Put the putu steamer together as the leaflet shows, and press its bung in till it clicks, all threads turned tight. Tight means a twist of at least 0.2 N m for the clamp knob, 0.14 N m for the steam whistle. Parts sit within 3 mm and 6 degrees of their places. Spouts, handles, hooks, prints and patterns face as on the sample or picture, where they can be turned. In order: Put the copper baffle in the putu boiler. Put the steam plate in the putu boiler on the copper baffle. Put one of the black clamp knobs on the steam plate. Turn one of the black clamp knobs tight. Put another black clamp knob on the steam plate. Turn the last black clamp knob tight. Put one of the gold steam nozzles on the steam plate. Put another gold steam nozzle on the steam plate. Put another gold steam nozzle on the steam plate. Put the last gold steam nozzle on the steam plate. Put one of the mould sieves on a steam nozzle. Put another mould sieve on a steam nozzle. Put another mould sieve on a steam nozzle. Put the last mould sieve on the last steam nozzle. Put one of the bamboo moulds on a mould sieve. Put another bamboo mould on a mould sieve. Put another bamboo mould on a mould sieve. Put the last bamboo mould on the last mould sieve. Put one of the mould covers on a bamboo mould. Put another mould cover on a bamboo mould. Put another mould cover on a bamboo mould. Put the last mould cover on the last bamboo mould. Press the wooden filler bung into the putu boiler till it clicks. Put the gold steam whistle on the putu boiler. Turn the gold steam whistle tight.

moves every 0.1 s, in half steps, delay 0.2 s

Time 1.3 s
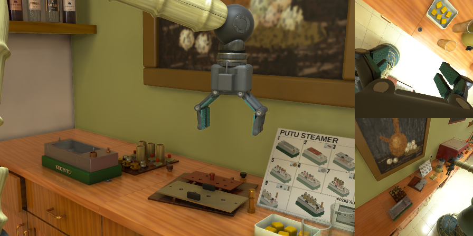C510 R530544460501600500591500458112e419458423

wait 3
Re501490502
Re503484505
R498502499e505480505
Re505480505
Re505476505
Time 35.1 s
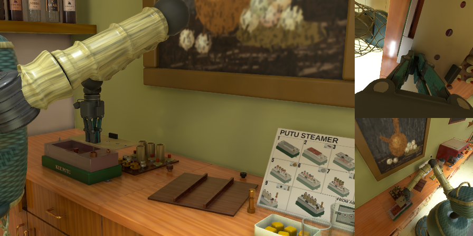C510 R415588623500600499565501576011e494476547

R415492559e436500574
R417492558502502499500e435502569
R424494556e439504562
R443502540
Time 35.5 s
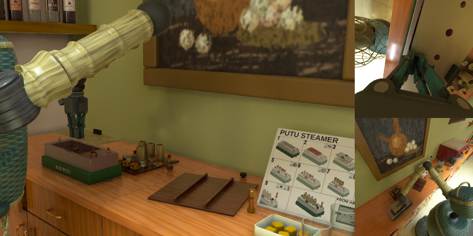C510 R395587636499600499566501575011e480477564

R466514524504502501500
R487518511
R499516502
R502510499501500498500
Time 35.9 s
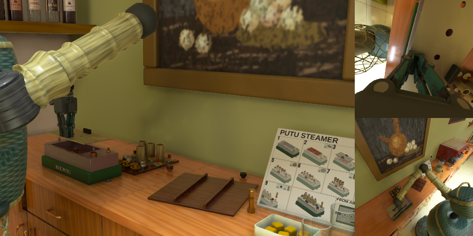C510 R384589644499600500567501574011e470479575

R501508498
R500504500
R500502500502500499500
hold
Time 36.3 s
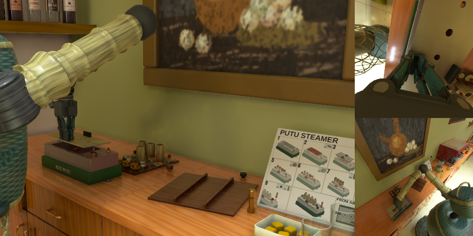C510 R384592643499600499567501574011e469480576

hold
hold
R496498493503500497500
R491502487e495498503
R491506487e496504505
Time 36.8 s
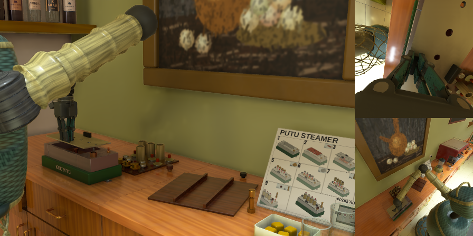C510 R384593644499600500567501574011e469480577

R494510492e495502505
R497514497
R498514499
R498518499500500500500
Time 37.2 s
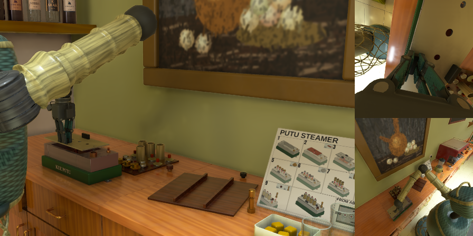C510 R383595641500600501567500574011e468481577

R500524500
R500528500
R500530500
R500530500
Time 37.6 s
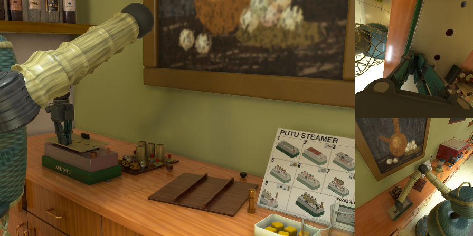C510 R383596641503600504567495574011e466479578

hold
hold
R500520500
R502512501
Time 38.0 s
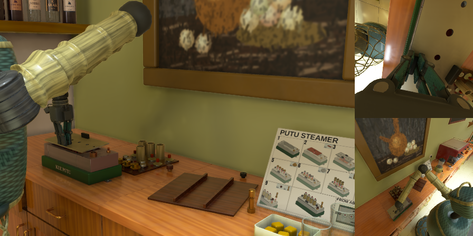C510 R383596641505600505567493574012e464477578

R500502500
R500496500e519520497
R499490502e516512496
R497484503e505500497
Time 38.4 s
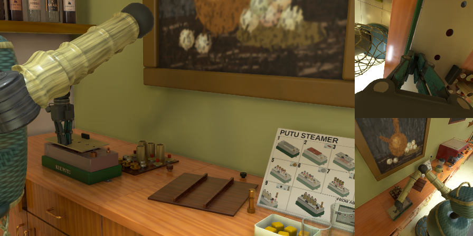C510 R383595641502600502567497574011e466479578

R498486501e499492498
Re496492499
hold
R500496500502500499500
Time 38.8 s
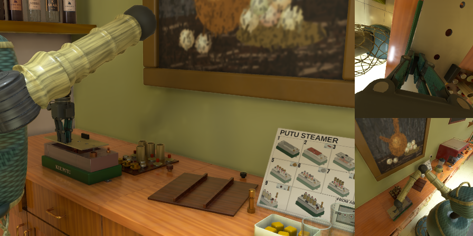C510 R383594642500600500567500574011e468480577

hold
hold
R500498500
R500500500
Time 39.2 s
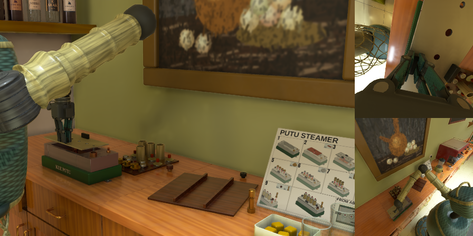C510 R383593642500600501567499574011e468480577

R499500502
R498504501503500497500
R498506499
R498508499501500496500
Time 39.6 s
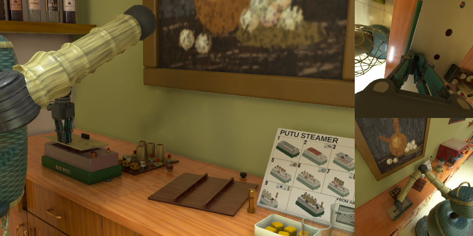C510 R383594642500600501567499574011e468480577

R500508500
R500508500
R501508498
R501508498502500499500
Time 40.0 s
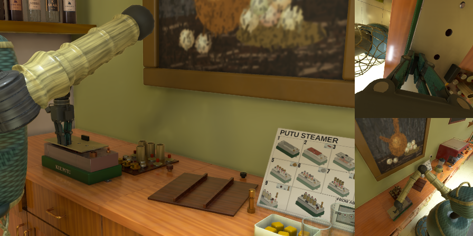C510 R382597642502600501567498574011e466480579

R500508500
R500508500
R498506499
R498502499
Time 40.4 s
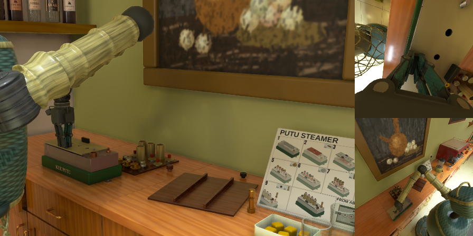C510 R383599642502600502567497574011e466481579

hold
hold
R500496500
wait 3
R500500500500500500515
hold
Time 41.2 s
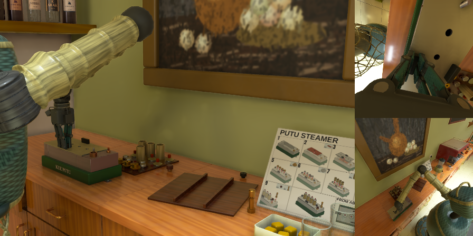C510 R382600642502600502567497574011e465481580

hold
hold
hold
hold
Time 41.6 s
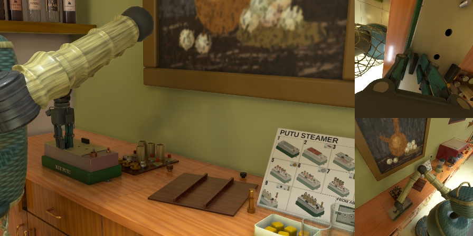C510 R383600642502600502567497574027e465481580

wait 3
R500502500
hold
hold
R500492500
R502478499
R507452498e510476480
R518434497500500500515e519470468
R554448494501500498500e538474454
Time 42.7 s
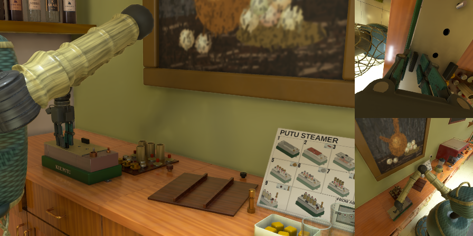C510 R383596642502600502567497574027e466480579

R589476492502500499500e555488445
R607498490502500499500e564500441
R611510489e562506442
R607514488501500496500e557510443
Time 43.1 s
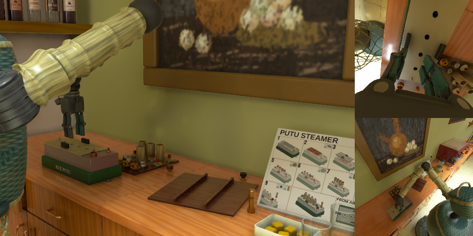C510 R397587641503600503567496574042e474475569

R607514488e553510444
R607514488503500497500e551510442
R609514489e549512443
R610514487503500497500e547514442
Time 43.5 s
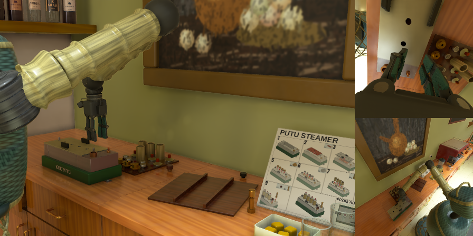C510 R421590639504600504567494574042e487477557

R609512489e545514442
R607512490501500496500e540516445
R609514489501500496500e538520446
R607514488503500497500e533516447
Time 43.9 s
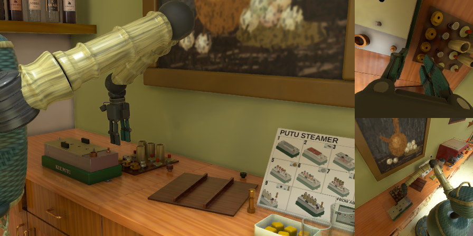C510 R442593637505600506567492574042e498480544

R607514488e531516446
R607512490503500497500e530520450
R607514488e528520452
R609514489503500497500e525520455
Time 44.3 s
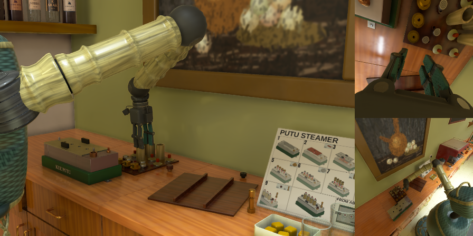C510 R469596634507599508567489574042e506484532

R609514489e522520456
R607512490503500497500e521522460
R607512490e520526464
R609512489503502497500e518526466
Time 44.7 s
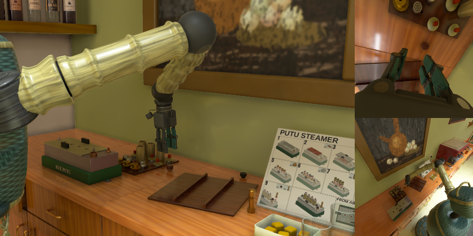C510 R493599632508599510567487573042e512489522

R607514488e517528469
R609512489503500497500e515528475
R609512489504500495500e512524478
R607514490e511526482
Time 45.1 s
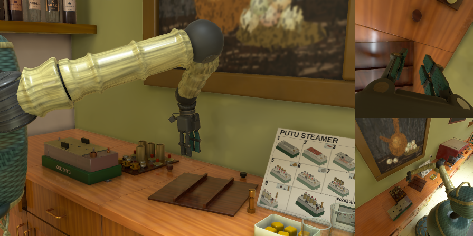C510 R517602630510599511567485573042e517495514

R607514490503500497500e510528486
R607514488503500497500e510530486
R607514488e508532492
R605514490503500497500e507530498
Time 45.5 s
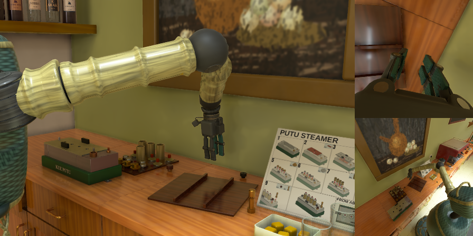C510 R541605628511598513566483573042e519502510

R597520494e505532505
R569530498501500496500e503534511
R538538504501500496500
R515532506
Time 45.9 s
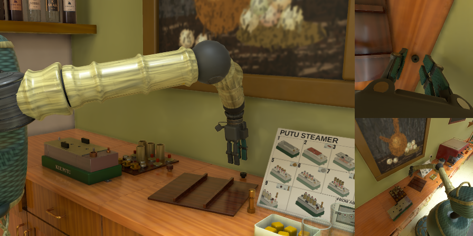C510 R563609626512598514566481573042e521509510

R503520505
R499514504
R499512502
R499508502
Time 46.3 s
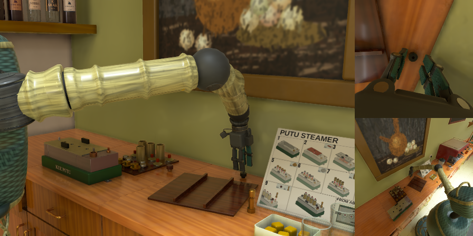C510 R567616627514598515566480573042e521514513

R499504502
hold
hold
hold
hold
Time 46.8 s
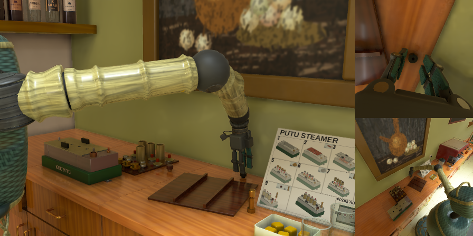C510 R567617627514598515566480572042e521515514

hold
hold
R498498501
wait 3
R498506499
R498516499
R500524500
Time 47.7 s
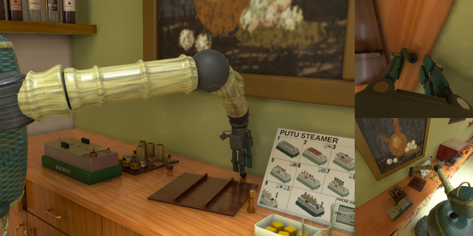C510 R567617627514598515566480572042e521515514

R501526502
R501524502e501518504
R501518504e501518504
R501508502
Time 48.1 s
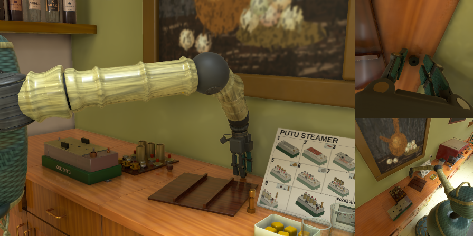C510 R567622627514598515566480572042e521517515

hold
R498500499500500500477
hold
hold
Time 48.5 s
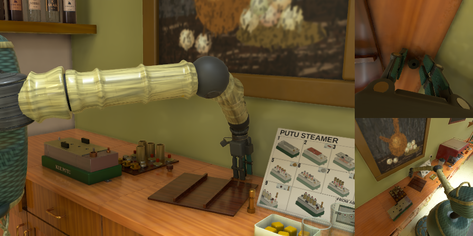C510 R567624628514598515566480572042e521520516

hold
hold
hold
R498488499501500498492
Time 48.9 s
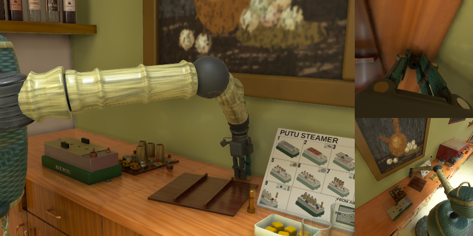C510 R567624628514598515566480572025e521520516

R492474498
R473460501500500500500
R450454507499500502500
R425462515e497466497
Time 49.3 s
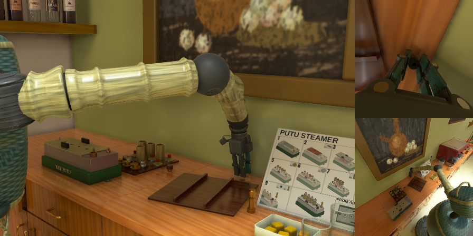C510 R566621627514598515566479572025e521517515

R404472523497500503500e493470509
R395478527e491470518
R395478527497500503500e490472522
R395480527497500503500
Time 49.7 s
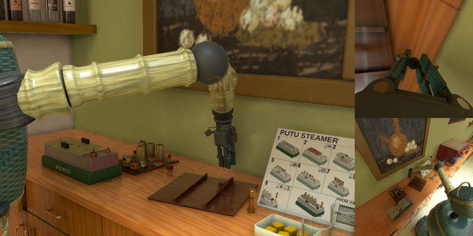C510 R549614631513598514566480572025e520510514

R395480527497500503500
R397480527497500503500e485476531
R397478527497500503500e485480531
R397480526497500503500e482476534
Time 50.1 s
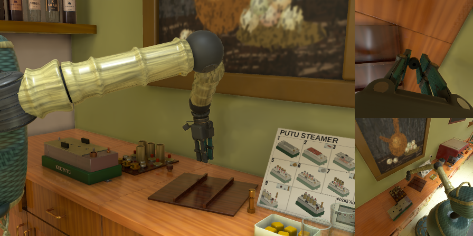C510 R526609636512598513567483573025e517502519

R395478527497500503500e479472540
R396478529497500503500e478476542
R394480529e476478543
R395480527497498503500e473478544
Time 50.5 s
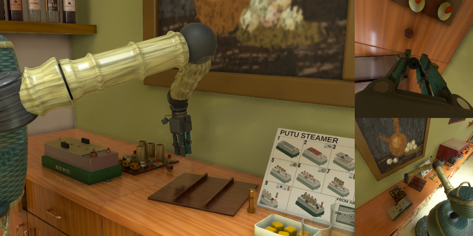C510 R503605642510599511567485573025e513497527

R397478526e473480544
R397478526497500503500e471478546
R397480527e468480549
R397480527497500503500e465482551
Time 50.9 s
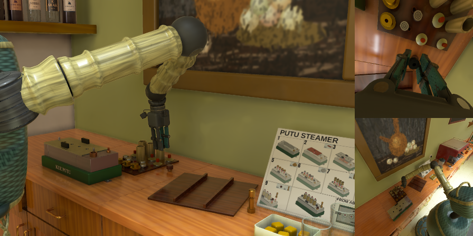C510 R483601646509599509567487573025e507492537

R397480526e465486551
R397478526499500504500
R397480526497500503500
R397480527e456488554
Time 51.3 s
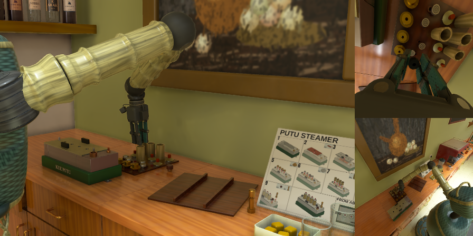C510 R458596652507599507567490573025e499488548

R396480529498500501500e456492552
R397480527497500503500e455492552
R397480526e451490551
R396480525499500504500e449492550
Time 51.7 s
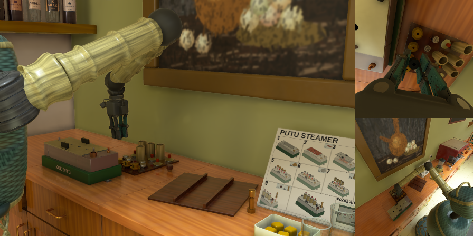C510 R435592658506600505567492573025e489484560

R395478527499500504500e447492550
R397478527e442494550
R397480526498500501500e440496550
R399480526497500503500e439498547
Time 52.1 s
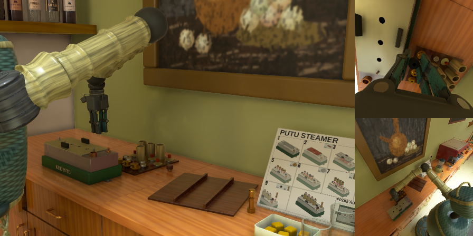C510 R412587663504600504568495574025e477482571

R397480527e437498547
R397480526499500504500e435502546
R397480526e434502544
R402480525498500501500e435504540
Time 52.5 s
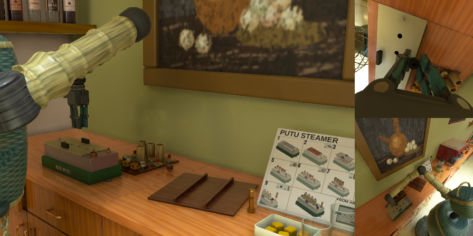C510 R389583669502600502568497574025e463482581

R409484522498500501500e435506538
R433500517499500502500
R460514510
R486520505
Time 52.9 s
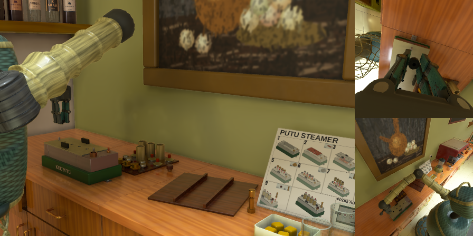C510 R369580674501600500568499574025e448482590

R498520501
R500516500
R501512498
R501508498
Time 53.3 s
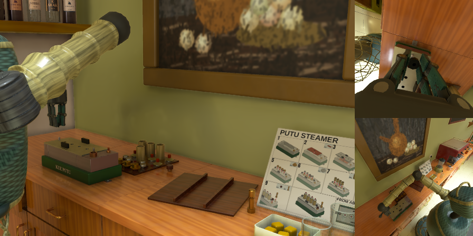C510 R366584675500600500568499574025e444485593

R500504500
R500502500
hold
hold
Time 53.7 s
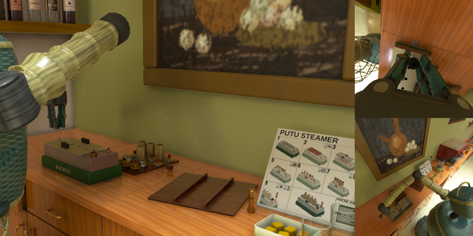C510 R365585675500600500568499574025e444485594

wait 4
R501500498
hold
hold
hold
R503510497
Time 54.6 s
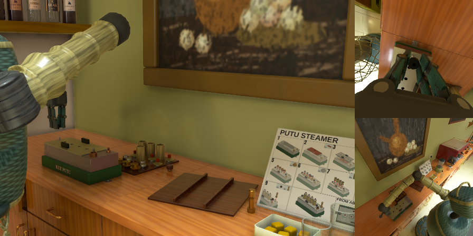C510 R366586674500600500568499574025e444485593

R506522493e510516503
R508530492
R508532494
R503526497
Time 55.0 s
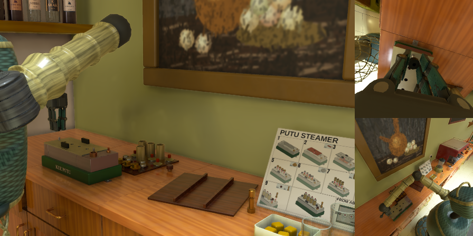C510 R366589673500600500568499574025e445487594

R499520498
R500516500
R500516500
R500516500
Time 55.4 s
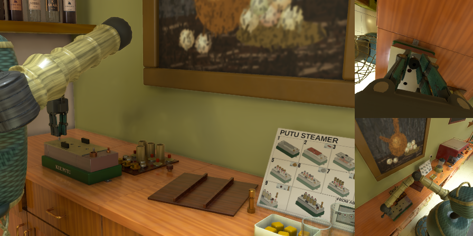C510 R367594673500600500568499574025e446489594

R501514498500500500504
R499514498
hold
hold
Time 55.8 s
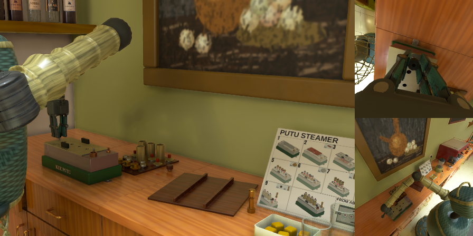C510 R368596673500600501568499573024e445490595

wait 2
R498500499
R498488499e507502498
R498472499e508494494
R500462500
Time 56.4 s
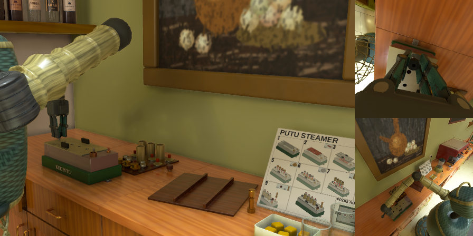C510 R368596673501600501568499574024e445489595

R495466503
R490474506
R492486506
R497494503499498502500
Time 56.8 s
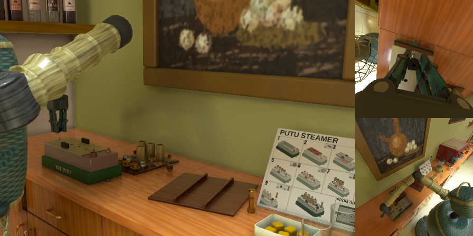C510 R367589673500600501568499574024e446487594

hold
R502500499500500500500
hold
hold
